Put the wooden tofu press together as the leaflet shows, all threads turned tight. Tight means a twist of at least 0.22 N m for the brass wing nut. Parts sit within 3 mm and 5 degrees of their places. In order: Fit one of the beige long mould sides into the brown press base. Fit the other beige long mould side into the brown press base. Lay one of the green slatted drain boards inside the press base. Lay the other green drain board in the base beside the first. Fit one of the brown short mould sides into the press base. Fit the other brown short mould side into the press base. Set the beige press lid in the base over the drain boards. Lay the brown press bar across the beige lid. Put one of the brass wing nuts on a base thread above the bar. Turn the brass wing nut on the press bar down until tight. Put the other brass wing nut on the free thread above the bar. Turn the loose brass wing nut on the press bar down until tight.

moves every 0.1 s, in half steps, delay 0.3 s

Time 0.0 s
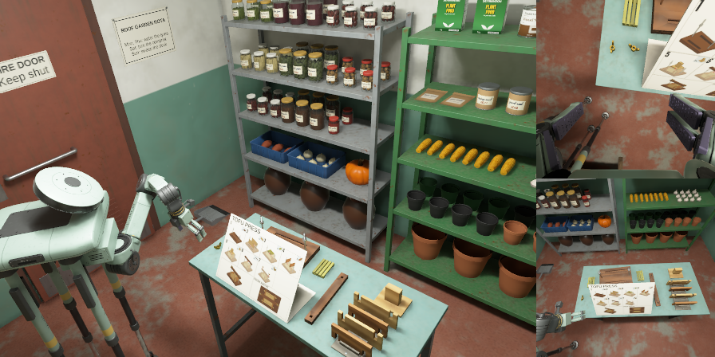C532 R393768582516597516582496443120e337740643

hold
R500496500
R500482500e500482500
R500466500e500464500
R500452500e500454500
R500446500e501452496
R500450500e500454498
R500452500e500454498
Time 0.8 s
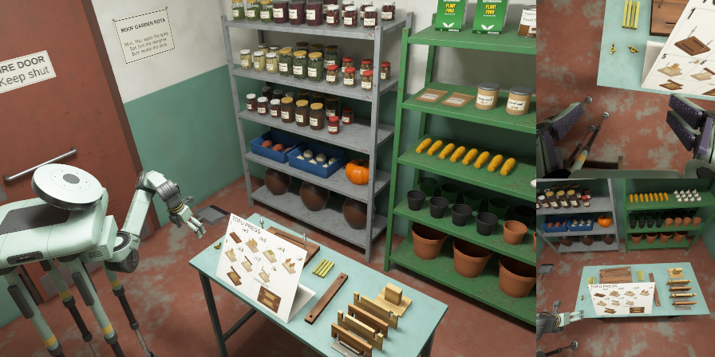C532 R393764582516597516582496443120e337737643

R500458500e500458500
R500460500e500458500
R500462500e500458502
R500468500e499460504
R500484500e501476504
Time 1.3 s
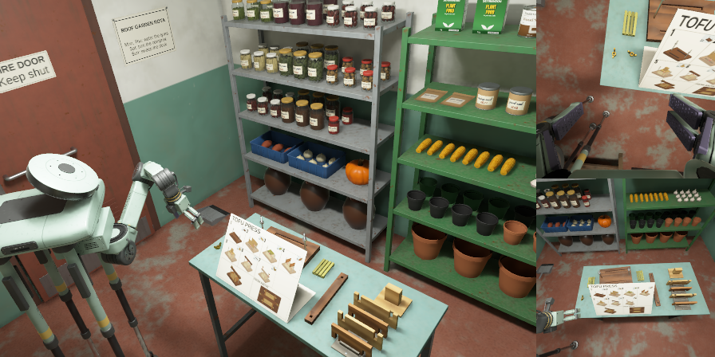C532 R393750582516597516582496443120e337725642

hold
hold
hold
hold
hold
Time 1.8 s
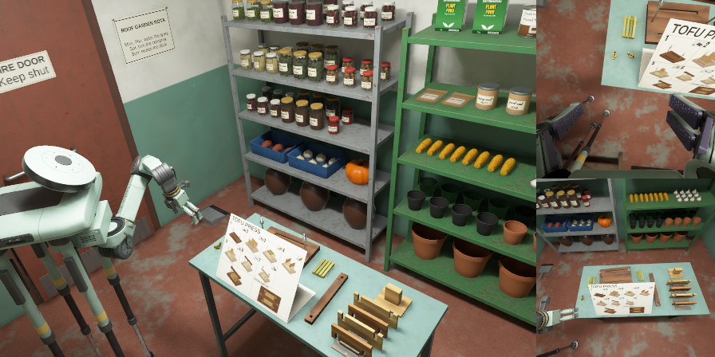C532 R393745582516597516582496443120e337717643

B501502500
B503505499
B505509498
B507513497
B509517496
B512522496
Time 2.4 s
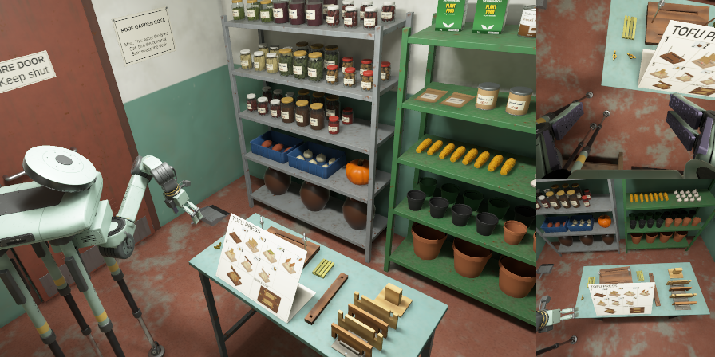C532 R393745582516597517582496443120e337717644

B514525495
B516529494
B517532493
B519535493
B520537492
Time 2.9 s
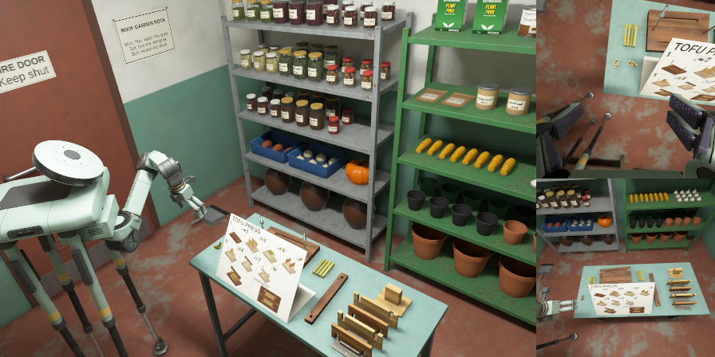C532 R397745592516597516581496442120e342717653

B522540492
B522541491
B524544491
B524545490
B524544491
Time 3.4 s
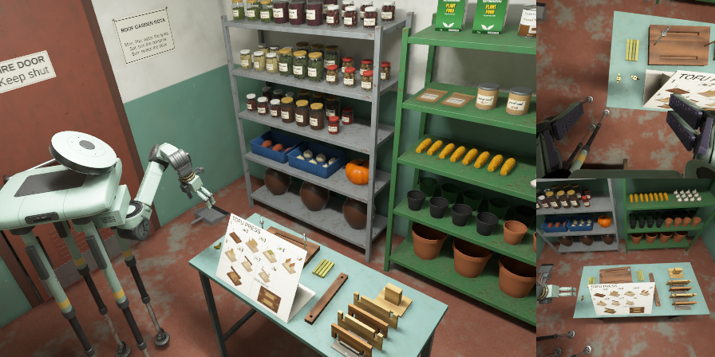C532 R404745607517597516580496440120e351717671

B525545490
B525545491
B525546491
B525545491
B524543491
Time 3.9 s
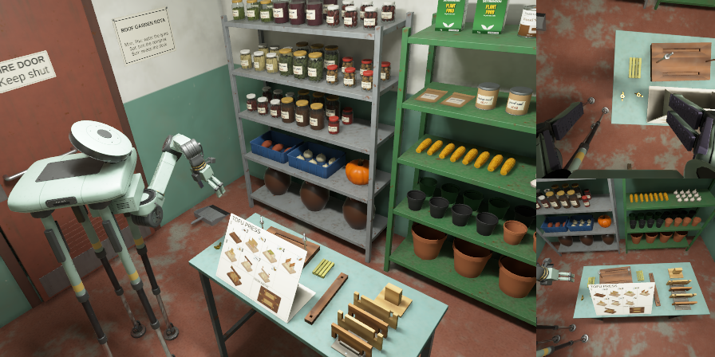C532 R413745627517597515578496437120e362717693

B522541491
B522540491
B520537492
B519534493
B517531494
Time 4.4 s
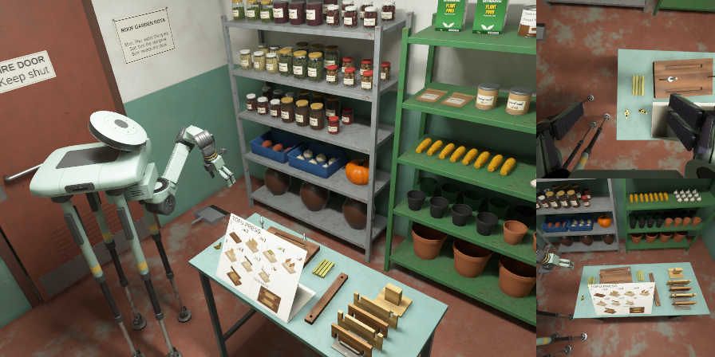C532 R424745647518597515575496434120e375717714

B515528494
B513525495
B511521495
B509517496
B507513497
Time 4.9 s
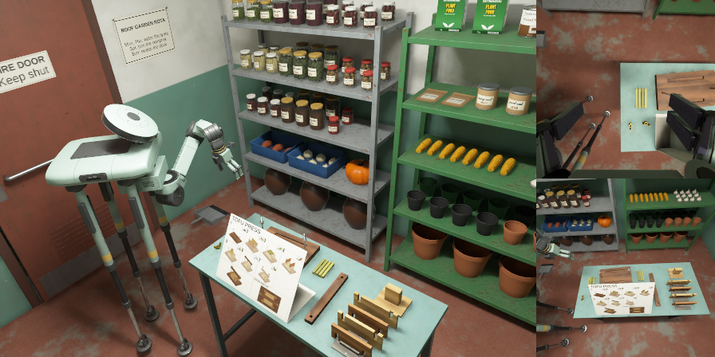C532 R433745663518597514573496432120e385717730

B505509499
B503505499
B502503500
B504504499
B508508499
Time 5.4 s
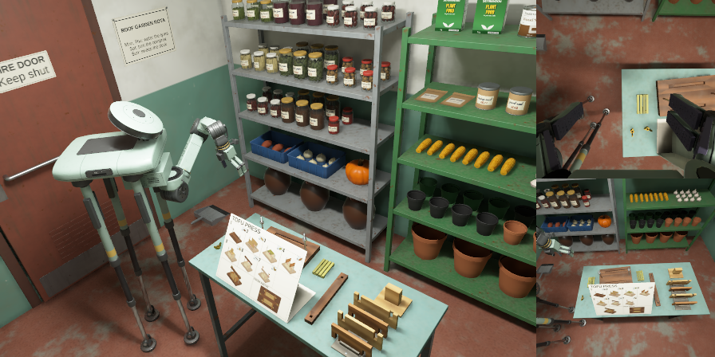C532 R436745670518597514573496432120e390717738

B513514499
B519520499
B523524498
B526528497
B530531497
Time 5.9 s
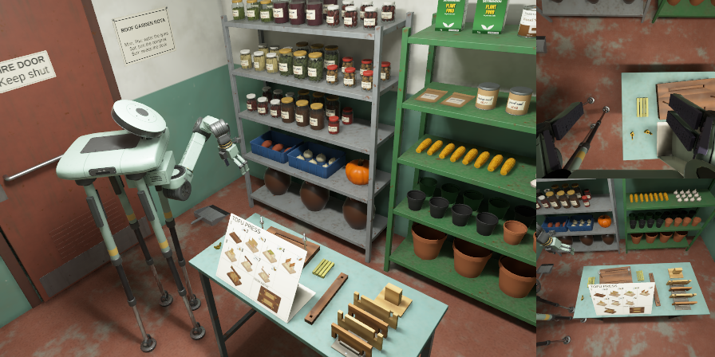C532 R440745673518597514573496431120e393717741

B534535497
B535537497
B538541496
B540542496
B541543496
